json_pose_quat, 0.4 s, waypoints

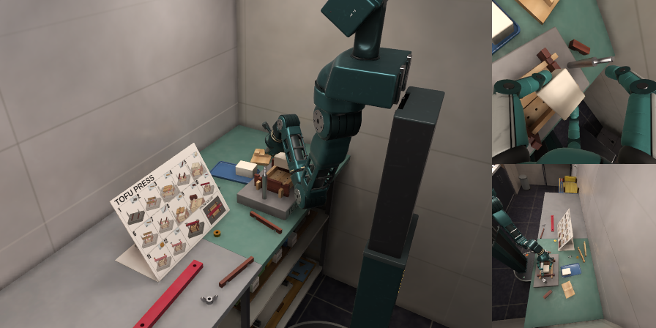R 358 -359 166, -5 -65 -76, -90 -29 31, 87, tips 0 -48 152, 54 31 153, -39 22 152. Base. Camera -171 987 1001, 40 -75 -53, -89 -47 -1
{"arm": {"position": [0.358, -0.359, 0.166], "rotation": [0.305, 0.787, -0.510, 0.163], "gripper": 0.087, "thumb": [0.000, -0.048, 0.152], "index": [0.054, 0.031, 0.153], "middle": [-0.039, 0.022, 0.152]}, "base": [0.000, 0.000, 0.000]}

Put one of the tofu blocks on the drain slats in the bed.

{"arm": {"position": [0.359, -0.358, 0.143], "rotation": [0.301, 0.789, -0.511, 0.158], "gripper": 0.073, "thumb": [0.000, -0.041, 0.151], "index": [0.055, 0.031, 0.153], "middle": [-0.030, 0.017, 0.151]}}
